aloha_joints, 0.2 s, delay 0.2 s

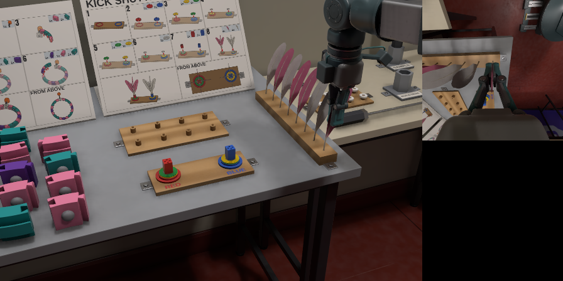R joints -9 83 78 68 0 -83 -81, 645 92 98, 0 0 -100, -100 0 0, 0. Torso joints 691. Base. Camera -84 603 585, 81 -26 -53, -33 -94 -3
[-0.153, 1.446, 0.078, 0.068, 0.000, -1.445, -1.421, 0.00, 0.691, 0.000, 0.000, 0.000]

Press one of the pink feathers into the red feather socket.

[-0.154, 1.474, 0.077, 0.068, 0.000, -1.473, -1.421, 0.00, 0.691, 0.000, 0.000, 0.000]
